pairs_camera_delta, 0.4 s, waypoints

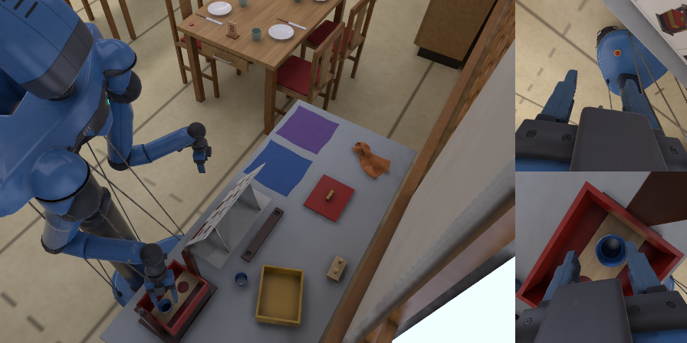R -329 462 1326, 8 85 52, -98 17 -12, 60. L -245 -31 1664, 0 58 82, -6 81 -58, 60. Base. Camera 1531, 0 -58 -82

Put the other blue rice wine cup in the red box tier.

R: position x=+92 y=+0 z=-14 rotation rx=+7.0 ry=-16.3 rz=-18.6 | L: position x=+1 y=+0 z=+0 | base forward=+0 left=+0 turn_left=+0.0
